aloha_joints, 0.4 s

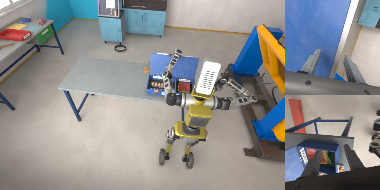R joints 66 69 -45 136 -93 97 144, 358 -234 253, 32 12 -94, -93 -12 -34, 52. L joints 89 10 -48 45 -141 72 112, 743 152 361, 74 -4 -67, 67 -3 74, 55. Torso joints 421. Base. Camera -873 406 1386, 68 5 -73, 10 -99 2
[1.547, 0.177, -0.841, 0.781, -2.459, 1.255, 1.951, 0.50, 1.153, 1.206, -0.782, 2.381, -1.631, 1.690, 2.518, 0.48, 0.421, 0.000, 0.000, 0.000]

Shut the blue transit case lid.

[1.562, 0.132, -0.843, 0.655, -2.451, 1.181, 1.897, 0.46, 1.153, 1.206, -0.782, 2.381, -1.631, 1.690, 2.518, 0.48, 0.421, 0.000, 0.000, 0.000]
